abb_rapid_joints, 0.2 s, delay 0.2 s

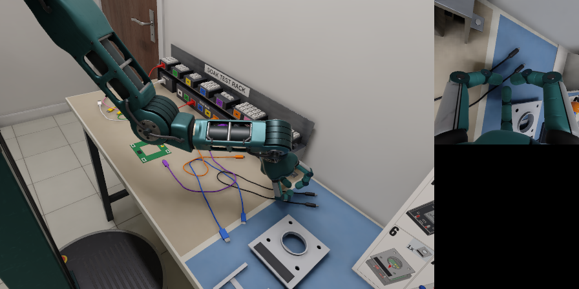R joints 50 30 70 35 -91 46, 496 -387 36, 42 -40 -81, -31 -91 29, 16, tips 0 -17 136, 14 8 136, -14 8 136. Torso joints 678. Base. Camera -30 -603 554, 56 57 -60, 76 -64 9
MoveAbsJ [50.3,30.1,69.6,35.2,-91.1,46.2], vmax, fine, tool0;
g_MoveTo 16.4;
Set_thumb [0.0,-16.7,136.3];
Set_index [14.0,8.1,136.4];
Set_middle [-14.4,8.3,136.2];
Set_torso [678.0];
Set_base [0.0,0.0,0.0];

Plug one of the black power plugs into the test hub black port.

MoveAbsJ [48.1,37.8,52.7,35.2,-81.9,43.1], vmax, fine, tool0;
g_MoveTo 10.5;
Set_thumb [0.0,-14.5,136.3];
Set_index [12.3,7.5,136.0];
Set_middle [-12.6,7.2,136.3];
Set_base [-0.1,0.0,0.0];
